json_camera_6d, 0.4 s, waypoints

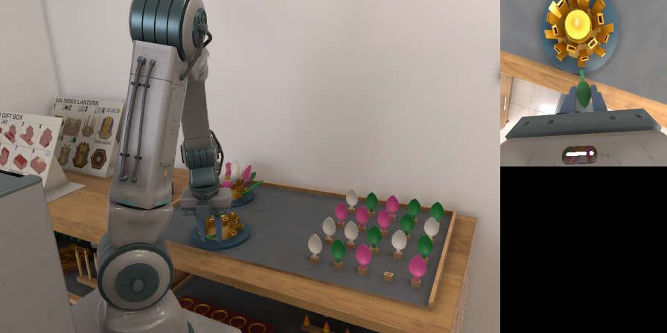R -93 166 1053, 7 89 46, 99 -2 -12, 26. Base. Camera 568, -5 -94 -33
{"arm": {"position": [-0.093, 0.166, 1.053], "rotation": [0.092, -0.465, 0.881, 0.993, -0.022, -0.115], "gripper": 0.026}, "base": [0.000, 0.000, 0.000]}

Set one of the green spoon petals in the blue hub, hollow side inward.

{"arm": {"position": [-0.092, 0.166, 1.057], "rotation": [0.114, -0.465, 0.878, 0.991, -0.014, -0.136], "gripper": 0.023}, "base": [0.000, 0.000, 0.000]}
